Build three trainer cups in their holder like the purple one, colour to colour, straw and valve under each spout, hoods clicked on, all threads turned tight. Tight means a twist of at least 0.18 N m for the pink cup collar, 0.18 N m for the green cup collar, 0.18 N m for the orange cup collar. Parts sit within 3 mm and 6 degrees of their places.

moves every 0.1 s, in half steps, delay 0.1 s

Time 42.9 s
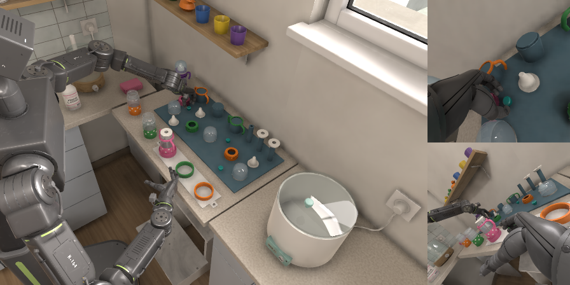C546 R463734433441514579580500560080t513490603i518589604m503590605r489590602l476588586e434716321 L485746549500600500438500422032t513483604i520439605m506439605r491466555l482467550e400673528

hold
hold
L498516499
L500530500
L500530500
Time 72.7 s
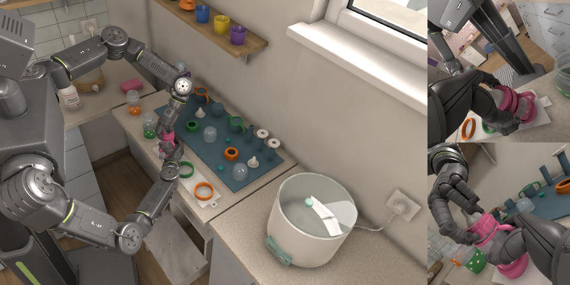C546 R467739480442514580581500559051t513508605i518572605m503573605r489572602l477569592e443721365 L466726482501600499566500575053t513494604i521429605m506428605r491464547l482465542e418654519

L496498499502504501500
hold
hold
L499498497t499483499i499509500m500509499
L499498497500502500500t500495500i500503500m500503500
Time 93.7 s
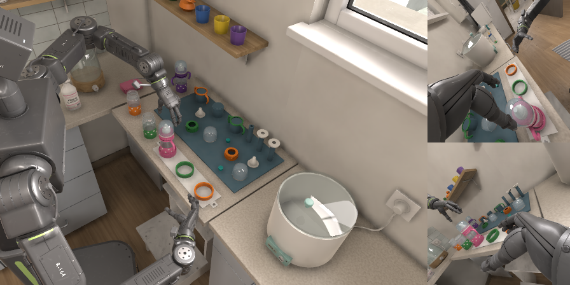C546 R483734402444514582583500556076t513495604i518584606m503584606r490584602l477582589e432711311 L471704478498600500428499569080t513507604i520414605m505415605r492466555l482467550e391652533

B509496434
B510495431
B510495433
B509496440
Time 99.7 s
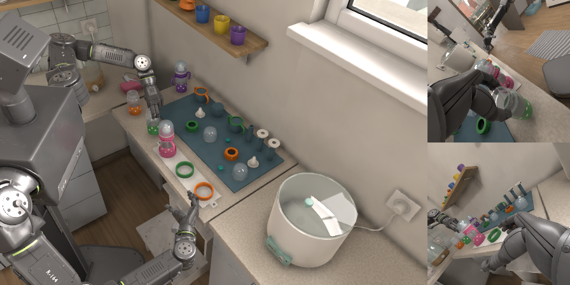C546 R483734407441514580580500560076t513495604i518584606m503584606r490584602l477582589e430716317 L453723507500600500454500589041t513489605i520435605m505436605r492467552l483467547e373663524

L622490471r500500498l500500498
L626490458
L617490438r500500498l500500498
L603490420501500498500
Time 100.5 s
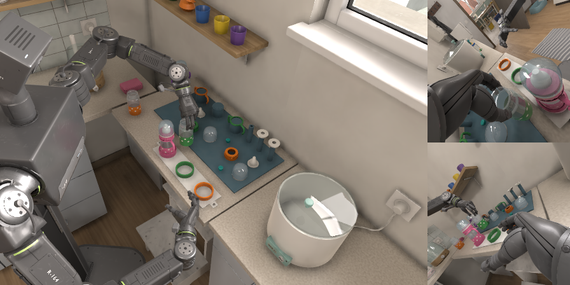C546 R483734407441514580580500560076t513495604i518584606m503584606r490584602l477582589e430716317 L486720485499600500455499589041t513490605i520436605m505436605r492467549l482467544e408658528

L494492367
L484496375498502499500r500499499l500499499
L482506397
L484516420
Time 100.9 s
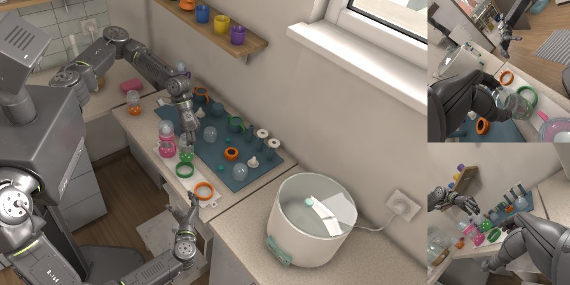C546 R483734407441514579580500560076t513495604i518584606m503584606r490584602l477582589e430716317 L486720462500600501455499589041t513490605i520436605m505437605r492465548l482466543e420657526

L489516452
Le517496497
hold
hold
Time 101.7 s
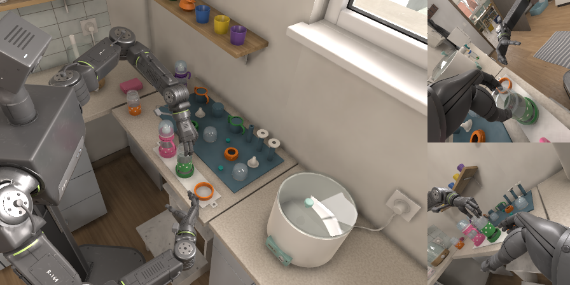C546 R483734407441514580580500560076t513495604i518584606m503584606r490584602l477582589e430716317 L485723456500600500455500589041t513490605i520436605m505437605r492465548l482465543e424657525

L498528499
L498528499
L496526499
L497518498
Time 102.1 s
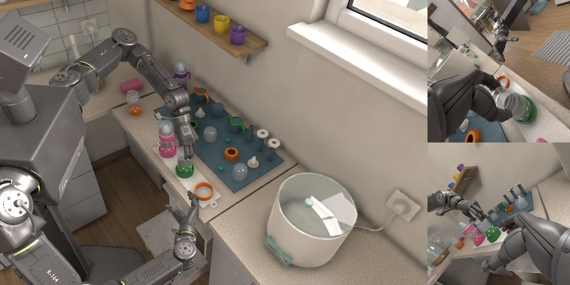C546 R483734407441514580580500560076t513495604i518584606m503584606r490584602l477582589e430716317 L485728456500600500455500589041t513490605i520436605m505437605r492465548l482465543e425658524

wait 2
L498500499
hold
Lt500485498i499508499m500507498r500499500
Lt500495500i500503500m500502500
L498500499500502500500t500501500i500499500m500499500r500501500
Lt500501500i500499500m500499500r500501500
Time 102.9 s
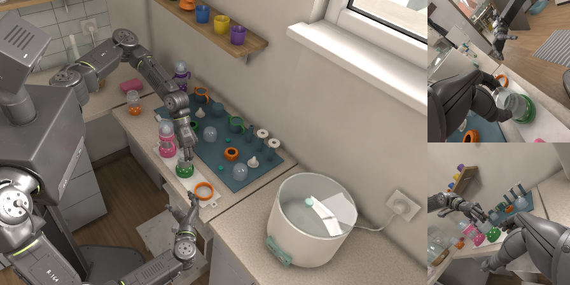C546 R483734407441514580580500560076t513495604i518584606m503584606r490584602l477582589e430716317 L485729456500600500455500589043t513491605i520435605m505436605r492465548l482465543e426658524

Lt500502500i500498500m500498500
Lt500502500i500498500m500498500
L498496499500498500500t500505500i500493500m500493500r500500501l500500501
L506478506500488500500t500509500i500488500m500487500r500501502l500501503
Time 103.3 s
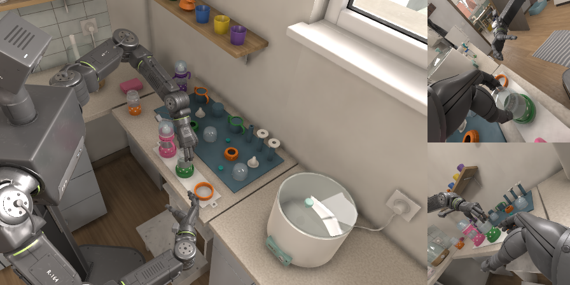C546 R483734407441514580580500560076t513495604i518584606m503584606r490584602l477582589e430716317 L485730456500600500456500590047t513493605i520433605m505434605r492466548l482465543e426658524

L517460518500476500500t500511500i500487500m500485500r500501505
L532460535501466498500t499507500r500500504l500501505
L543472550501460498500m500495500r500500503l500500503
L555490562501456498500r500500502
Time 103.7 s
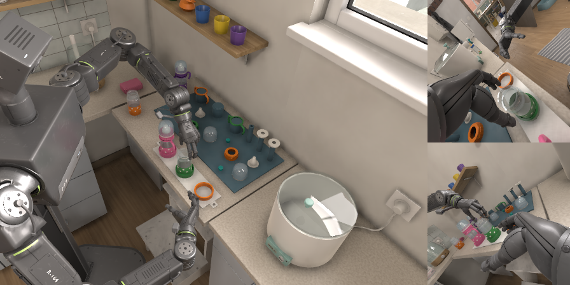C546 R483734407441514579580500560076t513495604i518584606m503584606r490584602l477582589e430716317 L488725459500600500446500584071t513503605i520420606m505419605r492467552l482467546e423658525

L559502567500454500500r500500502l500500501
L562508570500452500500l500500501
L563510568500452500500r500500502l501501502
L563510568501452498500e519496496
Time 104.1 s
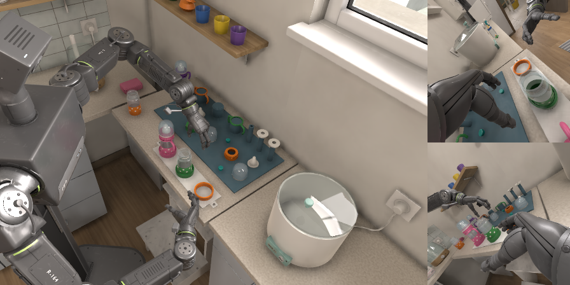C546 R483734407441514580580500560076t513495604i518584606m503584606r490584602l477582589e430716317 L499725472500600499424500565073t512504605i520419606m505418605r492466554l482467549e423658525

L562510570503452499500e524496492
L564508571503452499500e525494490
L564508571503452499500e529496488
L562508570501452498500
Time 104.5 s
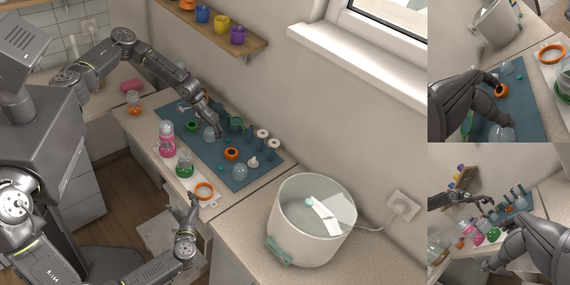C546 R483734407441514580580500560076t513495604i518584606m503584606r490584602l477582589e430716317 L509727482499600499410500544073t512504605i520419606m505418605r492467555l482467550e426657524

L562510570501452498500
L562510570501450498500
L563510568503452499500
L563510568504452498500
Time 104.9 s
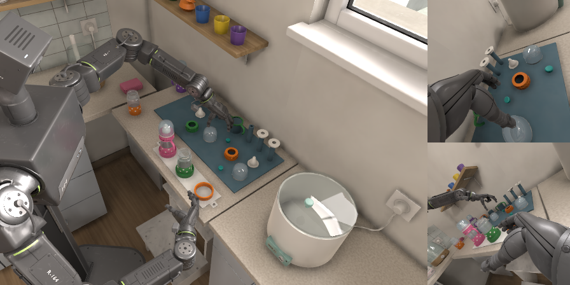C546 R483734407441514580580500560076t513495604i518584606m503584606r490584602l477582589e430716317 L521729496499600499401499513073t512504605i520419606m505418605r492467555l482467550e433657521

L563510568504452498500
L564510571501450498500
L560512569501452498500e561508461
L554522560503454499500
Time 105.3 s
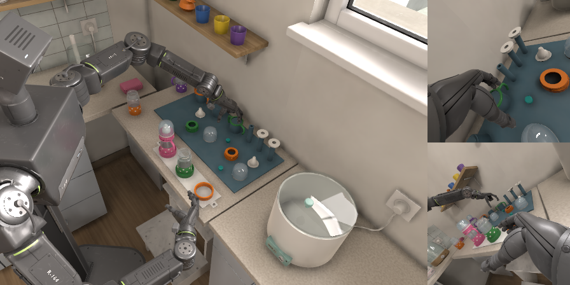C546 R483734407441514580580500560076t513495604i518584606m503584606r490584602l477582589e430716317 L531731507499600499401499488073t512504605i520419606m505418605r492467555l482467550e439658518

L545528549504460498500
L529522529503474499500
L513512513501486498500
hold
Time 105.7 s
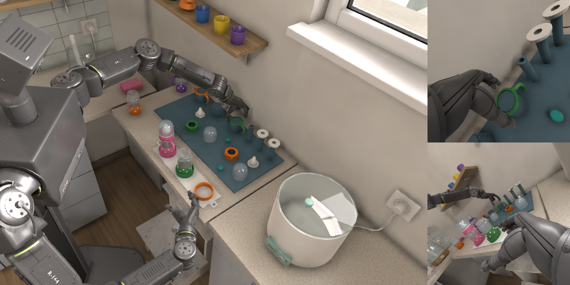C546 R483734407441514580580500560076t513495604i518584606m503584606r490584602l477582589e430717316 L539735517499600499407499464073t512504605i520419606m505418605r492467555l482467550e448661511

hold
hold
L498518496
L498534496
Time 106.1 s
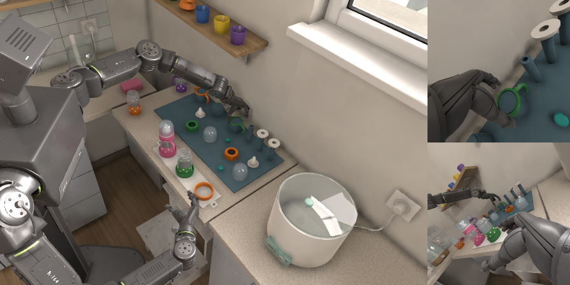C546 R483734407441514579580500560076t513495604i518584606m503584606r490584602l477582589e430717316 L539736517500600500407500463073t512504605i520419606m505418605r492467555l482467550e449661511

L498534496
hold
L497504498501500498500
hold
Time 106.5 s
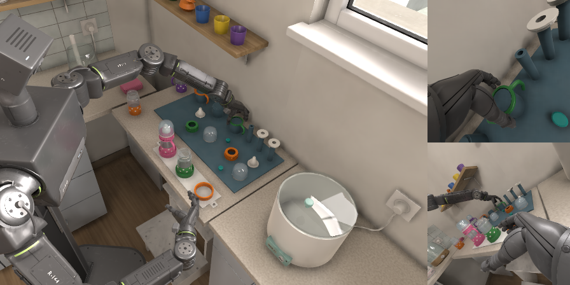C546 R483734407441514580580500560076t513495604i518584606m503584606r490584602l477582589e430717316 L540741517500600500407500463073t512504605i520419606m505418605r492467555l482467550e450664509

hold
hold
L498496499502502501500t500498500i500502500m500502500
Lt500492500i500508500m500508500
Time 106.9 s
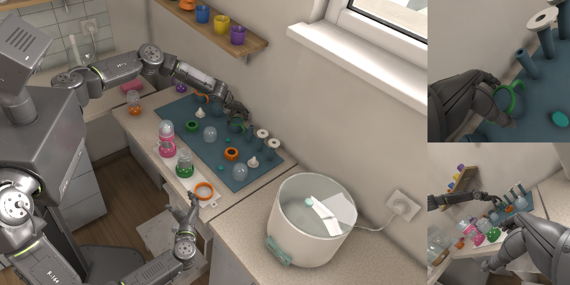C546 R483734407441514579580500560076t513495604i518584606m503584606r490584602l477582589e430717316 L540741517500600500407500463072t512503605i520419606m505418605r492467555l482467550e450664510

Lt500489500i500511500m500512500
Lt500490500i500511500m500512500
Lt500490500i500511500m500512500
L498494496t500497500i499500500m500501499
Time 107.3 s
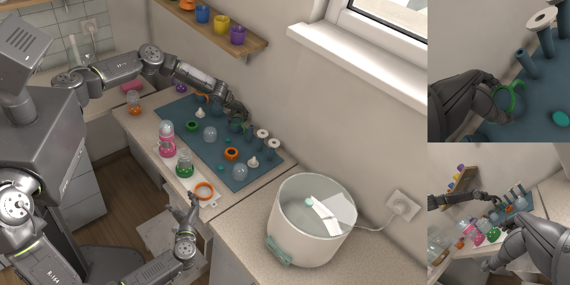C546 R483734407441514579580500560076t513495604i518584606m503584606r490584602l477582589e430717316 L540741517500600501407500464056t512497605i520428606m505428606r492467555l482467550e450664509

L496472495500502500500t501488500i499502500m500502499r500499498l500500498
L493446493t501480499i499504499m500505498r500500497
L484426485498504499500t501480499i499507500m500508499
L469424470500504500500i499510499m500510498r500500498l501500498
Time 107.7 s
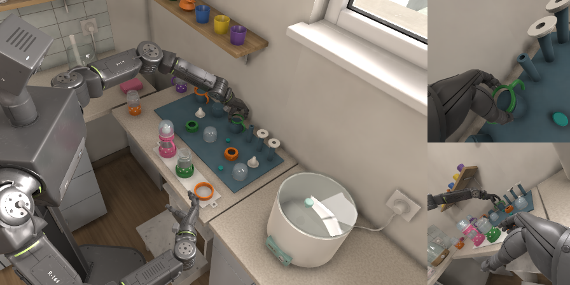C546 R483734407441514579580500560076t513495604i518584606m503584606r490584602l477582589e430717316 L539735517500600501406500465055t513494605i520427605m505427605r492466553l482467548e449662511

L449438447500506500500m500511498r500500498e455466535
L430454425500506500500r500500498l501500498e449470534
L417466407500508500500t500481498m500510499r500500498l500500498
L409472399499508502500
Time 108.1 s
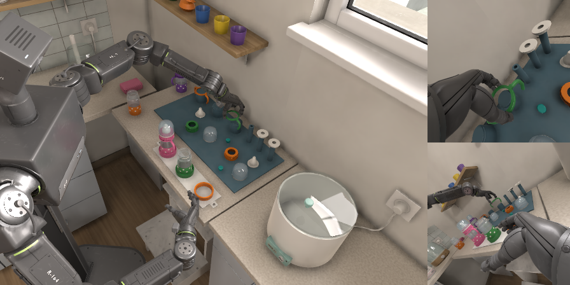C546 R483734407441514579580500560076t513495604i518584606m503584606r490584602l477582589e430716317 L531725508501600501405501468054t513495605i520428605m505428605r492467551l483467546e441656517

L404472396499508502500r500500498l500500498
L402474394499508502500
L402474394499508502500
L403474393499508502500r499499499l500499499
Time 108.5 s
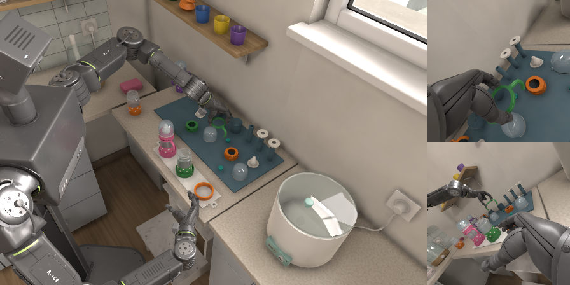C546 R483734407441514579580500560076t513495604i518584606m503584606r490584602l477582589e430716317 L516721490501600501404501472054t512495605i520428605m505428605r492467549l483467544e432655522

L403474393499508502500
Re503500499 L402474394499508502500e501492498
L405476397
L409480402499506502500r500499499l500499499
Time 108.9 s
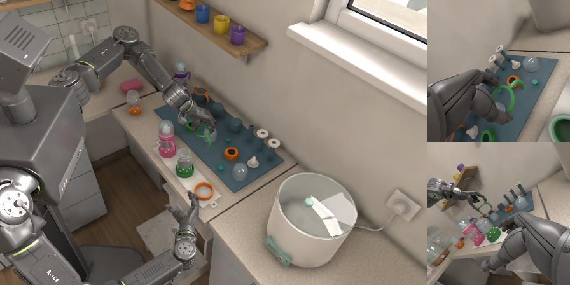C546 R483734407441514579580500560076t513495604i518584606m503584606r490584602l477582589e430716317 L500716472501600501403502476054t512495605i520428605m505428605r491466548l482466544e428655523

L422498415498506503500
L439518433499506502500
L456544454501506503500
L471558471
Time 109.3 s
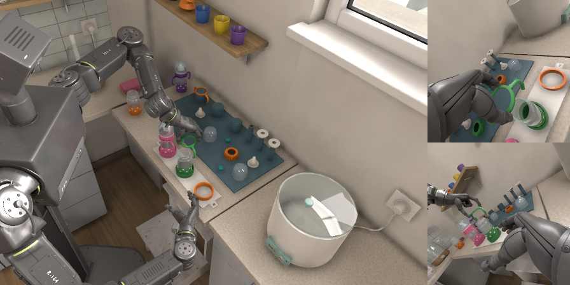C546 R483734407441514579580500560076t513495604i518584606m503584606r490584602l477582589e430716317 L487718458501600501402501479054t512495605i520428605m505428605r491465547l482465543e434655521

L484548485499504502500
hold
hold
hold
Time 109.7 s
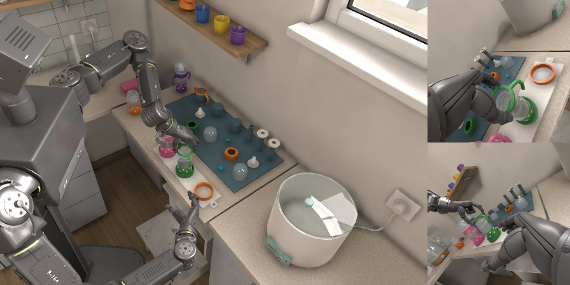C546 R483734407441514579580500560076t513495604i518584606m503584606r490584602l477582589e430716317 L485724456500600500402500481054t512495605i520428605m505428605r491465547l482465543e436657519

hold
L497504498500504500500
L496510499500506500500
L494520498
L496528499
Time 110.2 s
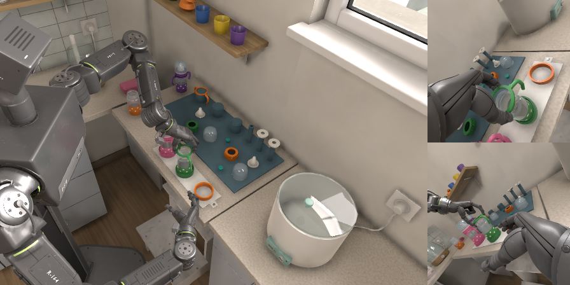C546 R483734407441514580580500560076t513495604i518584606m503584606r490584602l477582589e430716317 L485725456500600500402500483054t512495605i520428605m505428605r491465547l482465543e436657520

L497532498e514504493
L498532499
L498522499
Lt502481499r500499499l500499500
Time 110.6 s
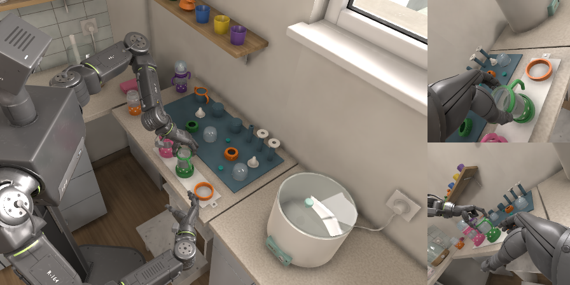C546 R483734407441514580580500560076t513495604i518584606m503584606r490584602l477582589e430716316 L485731456500600500401500483054t512495605i520428605m505428605r491465547l482465543e437659519

hold
hold
L498498499500502500500t501486499i500507500m500507499
Lt500495500i500502500m500502500
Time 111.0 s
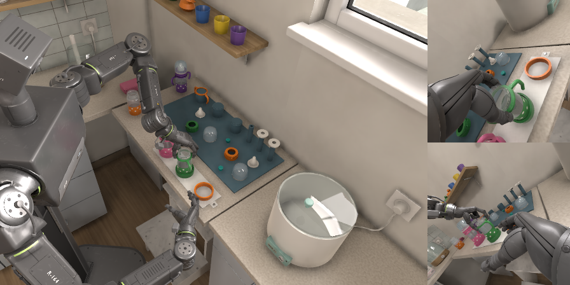C546 R483734407441514579580500560076t513495604i518584606m503584606r490584602l477582589e430716316 L485731456500600500401500484054t513495605i520428605m505428605r492464547l482465543e437659519

Lt499500500i500499500m500499500
Lt500501500i500498500m500498500
Lt500502500i500498500m500498500
L498494499t500502500i500498500m500498500
L500472500t500506500i500493500m500494500r500501501l500501501
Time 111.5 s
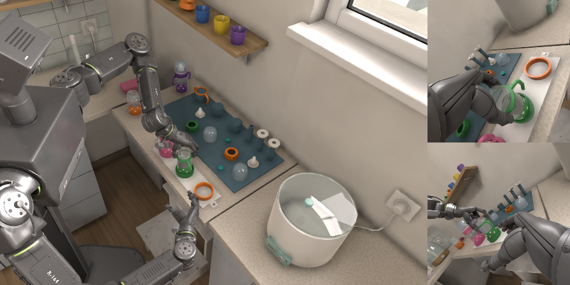C546 R483734407441514580580500560076t513495604i518584606m503584606r490584602l477582589e430716316 L485731456500600500401500484059t512497605i520426605m505426605r492464547l482465543e437659519

L506448502t500505500m500494500r500503503l500501502
L522434507500498500500t500503500r500500504l501502504
L542438516500496500500r500501503l501502504
L572458526500494500500r500500505l501501504
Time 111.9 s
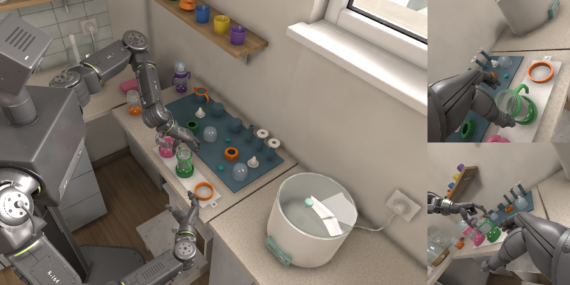C546 R483734407441514579580500560076t513495604i518584606m503584606r490584602l477582589e430716316 L487723457500600500401500484070t512502605i520420605m505420605r492466550l482466545e435656520

L598478536500494500500l500501503
L618490542501494498500r500500504l500500502e532484480
L629498547501494498500r500500502e541486474
L633498549501494498500l500500501e552490465
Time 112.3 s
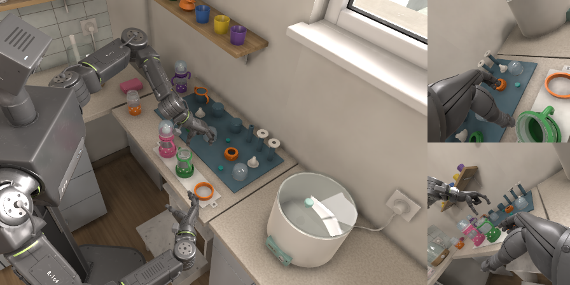C546 R483734407441514580580500560076t513495604i518584606m503584606r490584602l477582589e430716316 L501720462499600500402499481070t512502605i520420605m505420605r492466554l482467549e437654519

L633500549501494498500e554494461
L633500549501494498500e559496455
L633502549501494498500e560500449
L634500550501494498500e568504437
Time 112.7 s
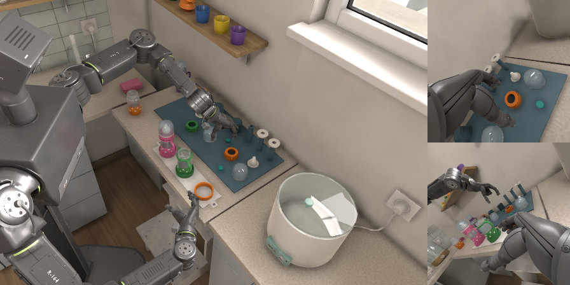C546 R483734407441514580580500560076t513495604i518584606m503584606r490584602l477582589e430716317 L524720471499600500403499478070t512502605i520419605m505419605r492466555l482467550e446652513

L633500549502494497500
L629500547501494496500
L622504544501494496500
L600514537501494496500
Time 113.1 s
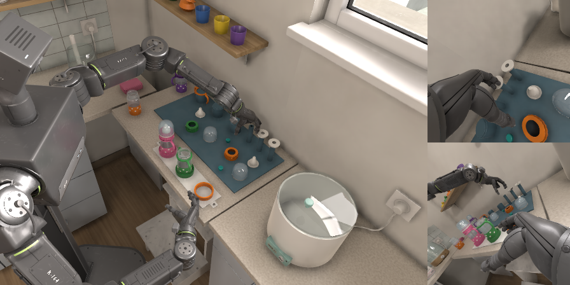C546 R483734407441514580580500560076t513495604i518584606m503584606r490584602l477582589e430716317 L547720480498600500403498474070t512502605i520419605m505419605r492466555l482467550e458654502

L575524528
L542522516502496497500
hold
hold
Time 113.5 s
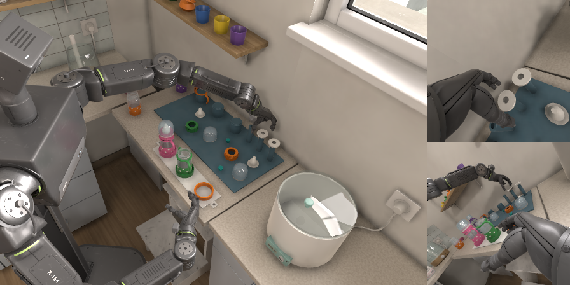C546 R483734407441514580580500560076t513495604i518584606m503584606r490584602l477582589e430716317 L562723486499600499404499472070t512502605i520419605m505419605r492466555l482467550e467661488

L496500499
hold
hold
hold
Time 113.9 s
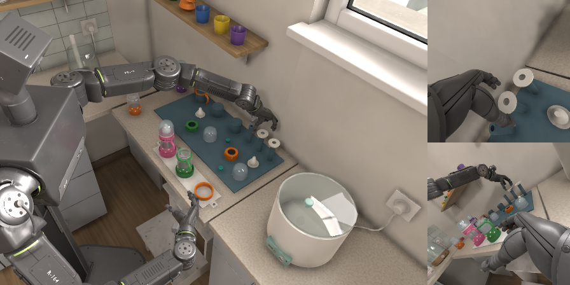C546 R483734407441514580580500560076t513495604i518584606m503584606r490584602l477582589e430716317 L563724486500600500404500471070t512502605i520419605m505419605r492466555l482467550e467662487

hold
L494498498
hold
L494498498
hold
